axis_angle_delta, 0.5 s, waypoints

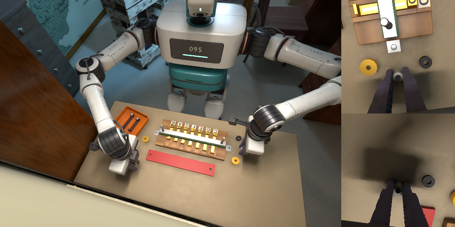R 572 -159 15, 0 0 -100, -100 0 0, 18. L 411 253 17, 0 0 -100, -100 1 0, 18. Base. Camera 704 79 715, -49 -19 -85, -25 97 -7

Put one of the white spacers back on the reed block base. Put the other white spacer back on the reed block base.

right position: -7.4 3.5 8.7; gripper: 0.0
left position: 0.0 -3.6 8.1; rotation: -0.28 -0.27 0.92 0.1; gripper: 0.0
